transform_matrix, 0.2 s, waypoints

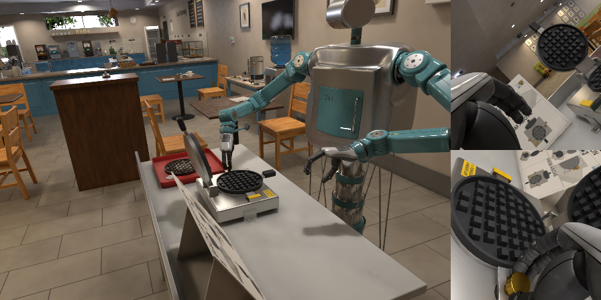R 470 -289 107, 0 0 -100, 76 65 0, 20, tips 12 29 124, 25 63 125, 7 64 125. L 409 133 189, 50 -29 -82, -71 41 -57, 58, tips 15 -10 124, 21 -83 125, 4 -83 126. Base. Camera 1175 740 652, -52 -78 -35, -81 58 -6
right matrix: -0.648 0.762 -0.003 0.470 0.762 0.648 0.005 -0.289 0.006 0.001 -1.000 0.107; gripper: 0.020; thumb: 0.012 0.029 0.124; index: 0.025 0.063 0.125; middle: 0.007 0.064 0.125
left matrix: -0.505 -0.707 0.496 0.409 -0.863 0.413 -0.289 0.133 -0.001 -0.574 -0.819 0.189; gripper: 0.058; thumb: 0.015 -0.010 0.124; index: 0.021 -0.083 0.125; middle: 0.004 -0.083 0.126
base: 0.000 0.000 0.000

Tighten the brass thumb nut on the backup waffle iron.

right matrix: -0.654 0.756 -0.004 0.472 0.756 0.654 -0.004 -0.288 -0.001 -0.005 -1.000 0.107; gripper: 0.007; thumb: 0.011 0.029 0.124; index: 0.025 0.064 0.125; middle: 0.007 0.064 0.126
left matrix: -0.505 -0.707 0.496 0.409 -0.863 0.413 -0.290 0.134 0.000 -0.574 -0.819 0.189
